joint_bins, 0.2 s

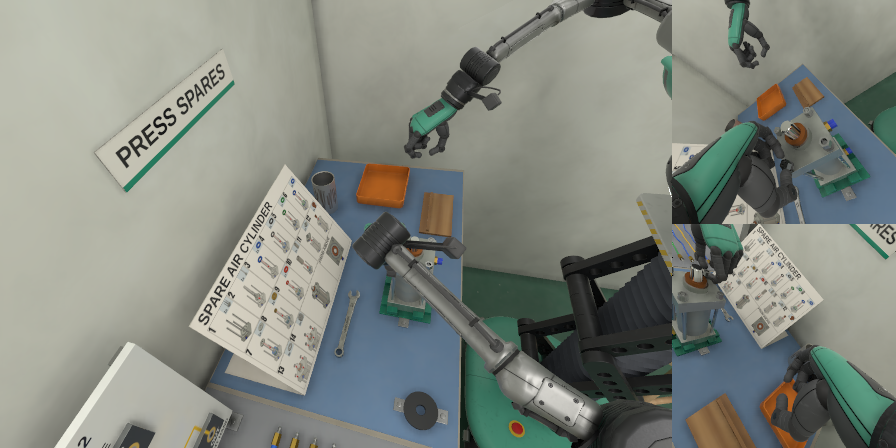R joints 112 69 -123 115 75 -40 28, 481 -227 229, -1 1 -100, 90 43 0, 8, tips 17 30 106, 18 64 108, 6 44 74, -10 40 66, -21 39 60. L joints 63 34 -64 80 93 -69 -51, 515 72 185, 0 0 -100, -7 100 0, 8, tips 18 -31 106, 18 -63 108, 6 -43 71, -9 -41 61, -22 -39 56. Torso joints 359. Base. Camera 475 452 729, 25 -63 -74, -96 -26 -10

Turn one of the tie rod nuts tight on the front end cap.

128 128 128 128 129 128 127 21 128 128 128 128 128 128 128 128 128 128 128 128 128 128 128 126 146 118 164 87 161 222 21 128 128 128 128 128 128 128 128 129 127 128 129 128 128 129 128 128 128 128
